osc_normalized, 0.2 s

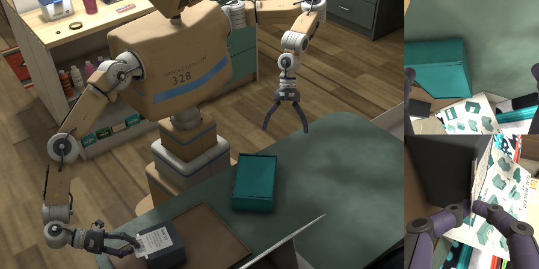R 414 -534 87, 69 68 -25, 8 27 96, 0, tips 0 -6 145, 0 6 146. L 408 142 136, 29 -41 -86, 82 57 0, 126, tips 0 75 145, 0 -72 147. Base. Camera 1242 -856 1196, -62 46 -64, 66 75 -9

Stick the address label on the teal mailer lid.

[-0.002, -0.003, 0.009, 0.000, 0.000, 0.000, 1.00, 0.000, 0.021, -0.012, 0.000, -0.025, -0.018, 0.002, -0.003, 0.005, 0.000, 0.000, 0.000, -1.00, 0.000, 0.004, -0.004, 0.000, -0.020, -0.007, 0.000, 0.000, 0.000]
